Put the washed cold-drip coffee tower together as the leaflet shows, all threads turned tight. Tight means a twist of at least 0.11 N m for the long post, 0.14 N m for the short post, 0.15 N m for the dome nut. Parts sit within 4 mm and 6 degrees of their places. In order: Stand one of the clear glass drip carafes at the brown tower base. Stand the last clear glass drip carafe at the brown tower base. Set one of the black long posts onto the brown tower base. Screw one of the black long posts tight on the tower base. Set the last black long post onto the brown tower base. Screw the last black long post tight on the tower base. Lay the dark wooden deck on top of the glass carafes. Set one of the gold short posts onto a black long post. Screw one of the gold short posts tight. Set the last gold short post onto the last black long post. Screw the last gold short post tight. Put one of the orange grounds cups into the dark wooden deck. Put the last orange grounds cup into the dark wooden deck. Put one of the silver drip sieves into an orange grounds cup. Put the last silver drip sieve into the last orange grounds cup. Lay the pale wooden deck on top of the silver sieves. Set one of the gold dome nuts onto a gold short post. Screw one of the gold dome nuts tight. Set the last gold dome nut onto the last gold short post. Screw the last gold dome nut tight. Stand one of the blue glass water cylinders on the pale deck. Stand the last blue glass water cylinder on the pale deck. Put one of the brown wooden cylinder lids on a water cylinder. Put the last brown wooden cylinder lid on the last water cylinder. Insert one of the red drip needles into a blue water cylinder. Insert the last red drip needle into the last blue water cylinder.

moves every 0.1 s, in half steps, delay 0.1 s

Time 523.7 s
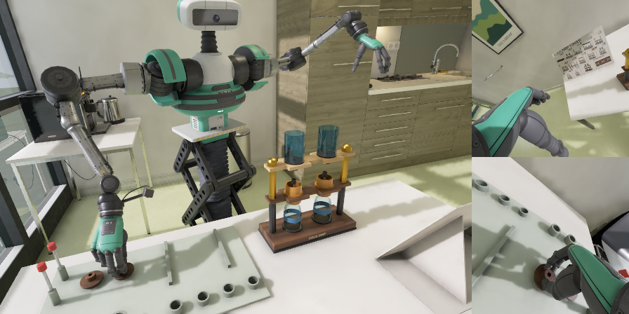C523 R414633387500600500515500401016t516532624i524562625m506564625r491540563l479539557e370519448 L629526526500600500438500578096t515512623i521394624m504394625r487393622l472396602e572516606

Rl500500498
Rr500500497l500500498
R500496500l500500498
R500480500
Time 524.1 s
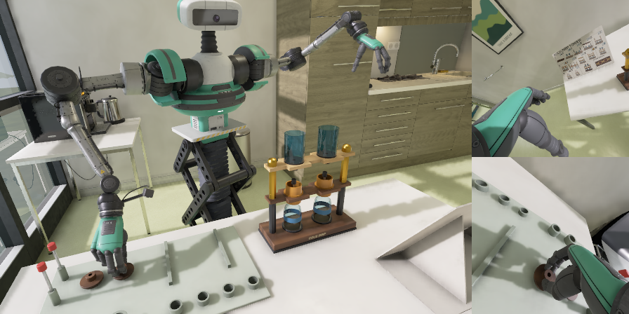C523 R414633387500600500515500401016t515532624i523563625m506564625r491540560l479540554e370519448 L629526526500600500438500578096t515512623i521394624m504394625r487393622l472396602e572516606

R502462501r499501498l500501498
R508446502
R514434502
R531424505501498498500r500501498l500501499
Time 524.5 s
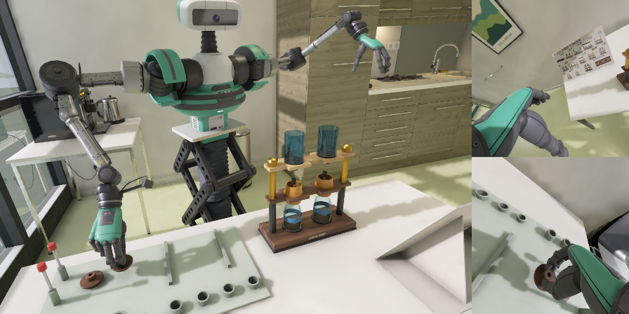C523 R416624388500600500515500401016t515532624i523563625m506564625r490541558l479541552e368516451 L629526526500600500438500578096t515512623i521394624m504394625r487393622l472396602e572516606

R547420508501496498500e487480527
R563426511502494501500e493492515
R578432512502494501500t500510497i500496499r500502499e502498496
R586442513500492500500t500511497i500495499m500494498
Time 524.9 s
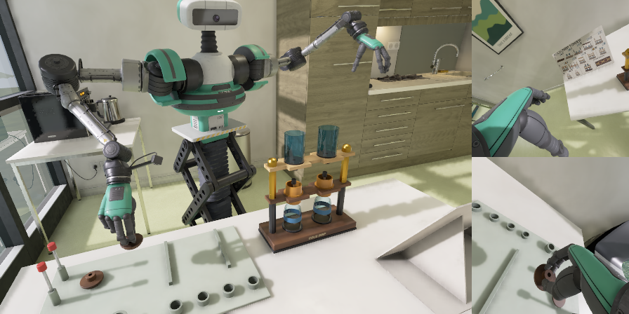C523 R427607389500600500518500402016t515532624i523562625m506564625r490542556l478542551e365511456 L629526526500600500438500578096t515512623i521394624m504394625r487393622l472396602e572516606

R590446515500492500500t500512497
R590446515500492500500m500493498
R590446515500492500500t500510497m500494498
R590446515501492498500t500511496i499495498m499493497
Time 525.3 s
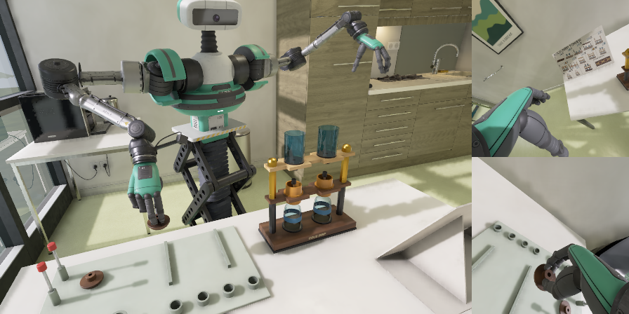C523 R446595392499600500524500403016t515532624i524562625m507564625r490543556l478542551e368513451 L629526526500600500438500578096t515512623i521394624m504394625r487393622l472396602e572516606

R589448517501492498500t500507498i499497499m499495498
R589446517500492500500t500508498i499496499m500494498
R591446518500492500500t500507498i499497499m500495498
R590446519500494500500t500508498
